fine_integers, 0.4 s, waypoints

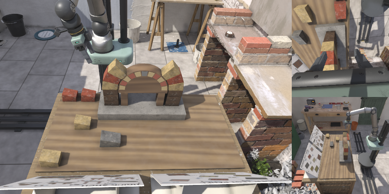R 517 6 311, 0 33 -95, -100 1 0, 72. Base. Camera 1344 181 858, -71 9 -70, 6 100 7
51680,588,31057,-20315,20507,3394,7185,0,0,0

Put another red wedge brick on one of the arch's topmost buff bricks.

50632,-5082,18029,-20421,20623,3258,7185,2,9,0
